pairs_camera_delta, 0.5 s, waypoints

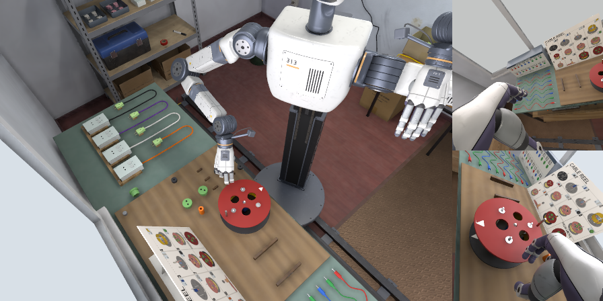R 16 101 1237, 6 58 81, -6 81 -58, 41, tips 15 16 124, 23 72 125, 6 72 125, -10 41 65, -21 39 59. L 462 -87 775, 7 58 81, 46 -74 49, 96, tips 15 12 123, 21 -106 124, 4 -106 125, -13 -107 122, -28 -104 102. Base. Camera 1177, -7 -58 -81

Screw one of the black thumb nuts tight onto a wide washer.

R: position x=-51 y=-39 z=+50 rotation rx=+0.4 ry=+3.6 rz=+4.8 grip=-5 thumb thumb_x=+0 thumb_y=+4 thumb_z=+0 index index_x=+0 index_y=+0 index_z=+0 middle middle_x=+0 middle_y=+0 middle_z=+0 ring ring_x=+0 ring_y=+0 ring_z=+0 little little_x=+0 little_y=+0 little_z=+0 | L: position x=+0 y=+0 z=+0 rotation rx=+0.0 ry=+0.1 rz=+0.0 | base forward=+0 left=+0 turn_left=+0.0
